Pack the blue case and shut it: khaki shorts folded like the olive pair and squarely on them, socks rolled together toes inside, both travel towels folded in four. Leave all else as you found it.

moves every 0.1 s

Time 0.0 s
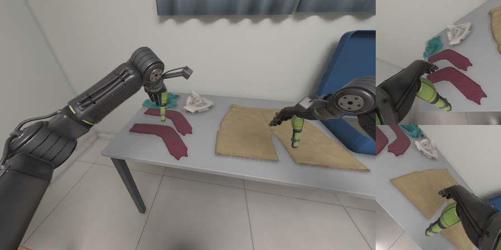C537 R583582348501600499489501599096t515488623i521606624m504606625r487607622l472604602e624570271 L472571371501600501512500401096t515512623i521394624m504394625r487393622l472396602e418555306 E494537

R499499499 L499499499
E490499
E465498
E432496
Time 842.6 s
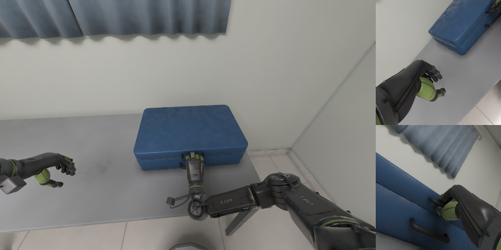C542 R499641350493547588497412547000t513551620i522549624m504551624r488545621l472557610e574609299 L393611310500600500479500402026t515474625i521433626m504433626r487433621l472431609e365553215 E493542

R501508499i498489495
R501499499t496521487i498491496
Ri498489495
Ri499487494
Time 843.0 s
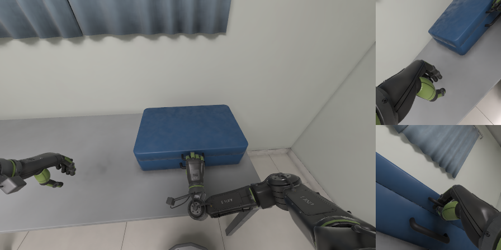C542 R499641349492548587497412548000t513551620i522549624m504551624r488545621l472556610e574609299 L393611310500600500479500402026t515474625i521433626m504433626r487433621l472431609e365553215 E493542

Ri498490495
hold
Ri498491496
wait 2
R502501499i498489495
R502502499
R501504499
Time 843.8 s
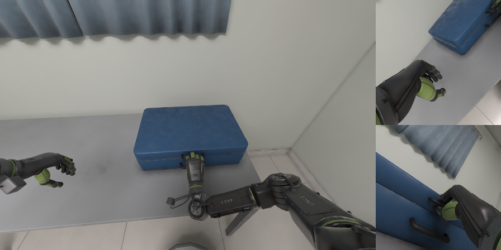C542 R499641350492547588497412547000t513551620i522549624m504551624r488545621l472556610e574609299 L393611310500600500479500402026t515474625i521433626m504433626r487433621l472431609e365553215 E493542

R501505499
R501506499l501495499
R502507499
R502509499m501492497
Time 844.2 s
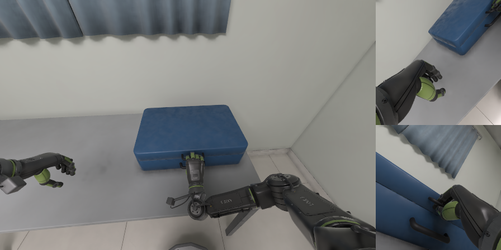C542 R499641350492547588497412547000t513551620i522549624m504551624r488546621l471557610e574610299 L393611310500600500479500402026t515474625i521433626m504433626r487433621l472431609e365553216 E493542

R502510499l501494498
R501511499t506520488i497485492m501491496l501495498
R501512499
R502513499
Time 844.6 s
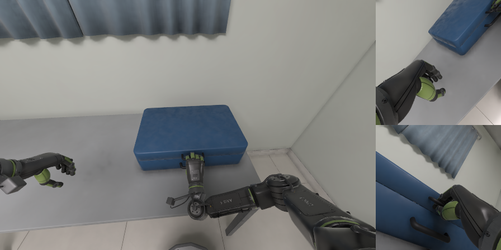C542 R499641350492547588497412547000t514552619i523549624m504551624r488546621l472558610e573610299 L393611310500600500479500402026t515474625i521433626m504433626r487433621l472431609e365553216 E493542

R502514499t505519489i497485493l501495499
R502515499
R502515499l501495499
R502515499
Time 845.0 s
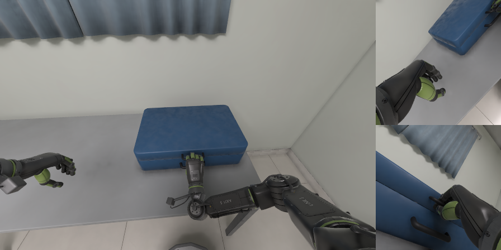C541 R499642350492547588497412547000t513552619i521550624m504551624r488547622l471559610e573610299 L393611310500600500479500402026t515474625i521433626m504433626r487433621l472431609e365553216 E493542

R502500500
hold
hold
Rt506520488r500498499
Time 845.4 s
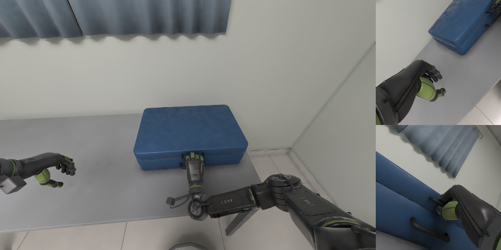C542 R499641350492548587497412548000t513552620i520549624m504550624r488546621l471558610e574610298 L393611310500600500479500402026t515474625i521433626m504433626r487433621l472431609e365553215 E493542

R501502500501500501500
hold
R502502498500500500500t503511495i500492497m501496499r500499500l501498500 Lt500501500i500499500m500499500r500498500l500499500
R502501497t500501500i500500501m500501500r501500500l500500501
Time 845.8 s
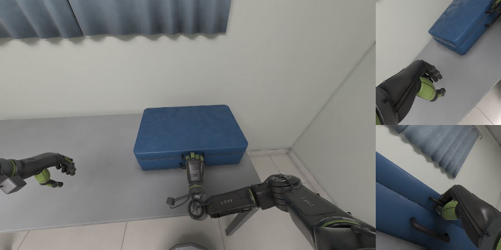C542 R499641350492548588497412547000t513552620i521549624m504551624r488546621l471558610e574610298 L393611310500600500479500402026t514474625i521433626m504433626r487432621l472430609e365553215 E493542

R502500496t500498500i500502500m500502500r500502500l500502500 Lt501503500i500497500m500497500r501497500l500497500
R502498495t500496500i499504500m500504500r500504500l500503499
R502498494t500499500i499501500m500501500r500500499l500500499 Lt500503500i500496500m500496500r500497500l500496500
Rt500496501i499502500m500502500r500501500l500502500
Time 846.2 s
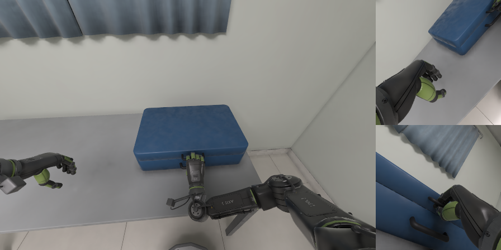C542 R499641348492548587497412548000t513551619i521553625m503553624r488549621l471561610e575610297 L393611310500600500479500402033t515477625i521429626m504429626r488428621l472426609e365553215 E493542

R501497496501500500500t500487503i500510500m500509501r499514500l500506499 Lt500503500i500497500m500496500r500496500l500496500
Rt501482504i500513500m500510501r499516500l500507499 Lm500498500
Rt501480505i500514501m500510502r500511500l501505499
R501499498t501488502i500504501r501504500l501501500
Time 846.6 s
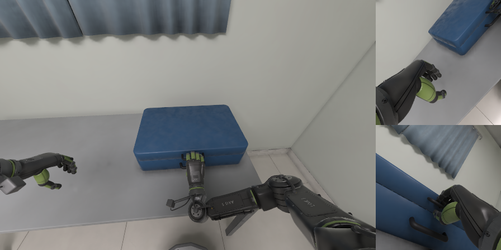C542 R499640348492548588497412547015t514534623i521565625m503563625r487564621l472568609e575610298 L393611310500600500479500402038t515480625i521426626m504426626r488425621l472423609e365553215 E493542

Rl501499500
Rt500497501l500498500
Rt501496501i499502500m501503500r500503500l500502500 Lt500503500i500498500m500498500r500498500l500498500
Ri499503500
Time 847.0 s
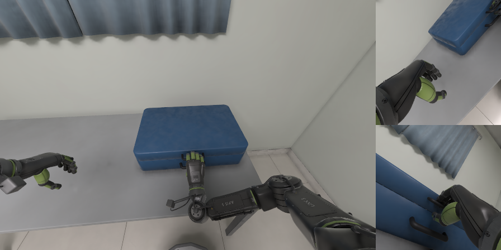C542 R499640347492548588497412547020t514529624i521565626m503564625r488565621l472567609e575610298 L393611310500600500479500402039t515480625i521426626m504426626r488424621l472423609e365553215 E493542

Ri500504500 Lr500499500
Rm500501500
Rt500496500i500507500m500504500r500504500l500504500 Lt500502500i500498500m500498500r500498500l500498500
R501499499i500508500
Ri500508500
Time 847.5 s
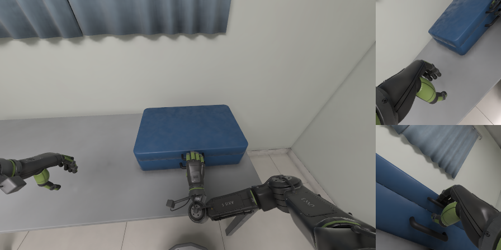C542 R499640347492548588497412547029t515525624i521569625m504569625r488570621l473572609e575610298 L393611310500600500479500402045t515484625i521423626m504423626r488422621l472420609e365553215 E493542

Rm500502500
R501498499t500497500i500508501m500503500r500503500l500502500 Lt500502500i500497500m500498500r500498500l500498500
R502497497i500508501
R502495492t500496500i500509501m500503500r500503500l500503500 Lt500504500i500496500m500496500r500497500l501496500
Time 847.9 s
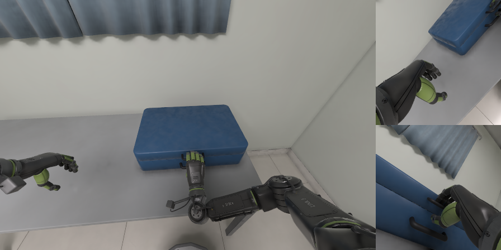C542 R499640347492547588497412547035t515522624i521573625m504572625r488572621l473574609e575610297 L393611310500600500479500402048t515485625i521421626m504421626r488421621l472419609e365553215 E493542

R502493487m500502500
R502492483t500497500i500501500m500503500r500503500l500503500 Lt500504500i499497500m500496500r500496500l500497500
R503490482i500497500
R503489483499499500500t500495500i500499500m500504500r500504500l500505500 Lt500504500i500496500m500497500r500496500l500499500
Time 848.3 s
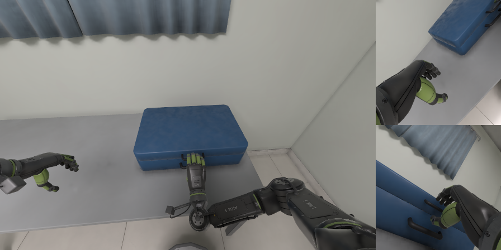C542 R499637341492548588497412547043t515519624i521580625m504575625r488576622l473577609e576611296 L393611310500600500479500402056t515489625i521417626m504417626r488417621l472414609e365553215 E493542

R504488486496499499500t500496500 Ll500499500
R507487489493498499500t500494500i500504500m500506500r500506500l500506500 Lt501504500i500496500m500496500r500497500l501498500
R511484491490497499500
R516482492489496498500t500494500i500506500m500506500r500506500l500503500 Lt500504500i500497500m500496500r500496500l500496499
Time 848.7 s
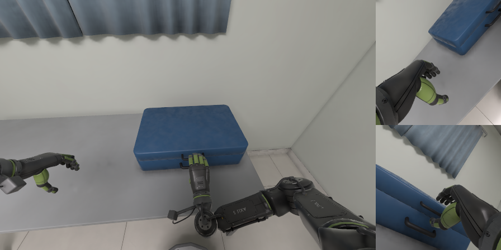C542 R502632336491554583494416554052t515513624i521580625m504581625r488581622l473584609e582608296 L393611310500600500479500402064t515493625i521413626m504413626r488413621l473412609e365553215 E493542

R520481493489496498500r500504500l500502500 Lr500497500
R525480494488496498500t500493500i500506500m500506500r500506500l500503500 Lt500503500i500497500m500497500r500496500l499495499
R529479495488496498500l500503500 Ll500497499
R531477496489496498500t500493500i500506500m500507500r500507500l500506498e538464495 Lt500504500i500496500m500496500r500497500l500497499
